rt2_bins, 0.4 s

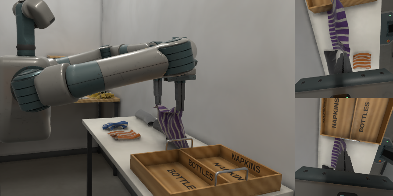R 644 -121 222, 7 0 -100, -100 -1 -7, 2. L 645 97 209, 7 0 -100, -100 -1 -7, 2. Base. Camera 49 -1138 445, 39 91 -16, 92 -39 4

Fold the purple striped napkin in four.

0 84 127 154 129 133 128 255 84 134 154 129 133 128 244 128 128 128
